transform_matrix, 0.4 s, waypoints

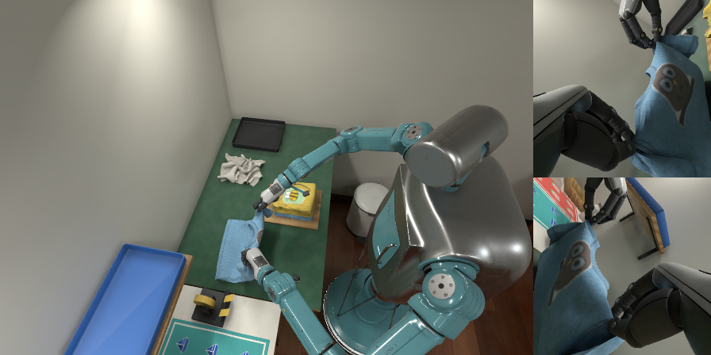R 567 -103 201, 47 10 -88, 54 75 38, 0, tips 16 42 123, 22 57 125, 4 55 125. L 567 128 202, 47 -11 -88, -54 75 -38, 0, tips 16 -43 122, 21 -56 125, 5 -50 123. Base. Camera 379 505 1195, 15 -60 -78, -98 -18 -5
right matrix: -0.698 0.538 0.472 0.567 0.650 0.753 0.103 -0.103 -0.300 0.379 -0.875 0.201; gripper: 0.000; thumb: 0.016 0.042 0.123; index: 0.022 0.057 0.125; middle: 0.004 0.055 0.125
left matrix: -0.702 -0.537 0.468 0.567 -0.649 0.753 -0.109 0.128 -0.294 -0.380 -0.877 0.202; gripper: 0.000; thumb: 0.016 -0.043 0.122; index: 0.021 -0.056 0.125; middle: 0.005 -0.050 0.123
base: 0.000 0.000 0.000

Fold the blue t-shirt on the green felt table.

right matrix: -0.753 0.534 0.384 0.522 0.612 0.783 0.111 -0.099 -0.241 0.319 -0.916 0.160; thumb: 0.017 0.057 0.117; index: 0.021 0.045 0.121; middle: 0.005 0.050 0.123
left matrix: -0.755 -0.533 0.383 0.521 -0.611 0.783 -0.116 0.131 -0.238 -0.322 -0.917 0.161; thumb: 0.018 -0.056 0.116; index: 0.020 -0.043 0.120; middle: 0.005 -0.050 0.122
